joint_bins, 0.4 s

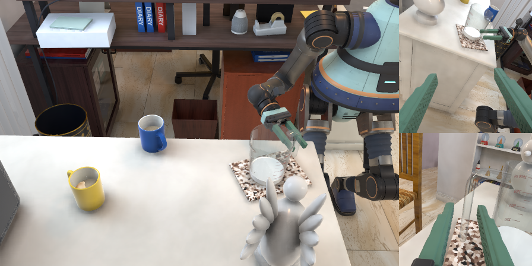R joints -25 9 44 129 -89 61 -61, 376 -328 84, 89 43 -14, 44 -90 6, 32. L joints 60 42 -40 92 -61 76 -23, 468 82 216, -4 -91 -41, -89 -15 43, 80. Torso joints 182. Camera 1149 -593 813, -75 -2 -66, -3 100 0

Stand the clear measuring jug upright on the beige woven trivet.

114 127 151 133 151 138 123 103 128 128 128 128 128 128 128 255 128
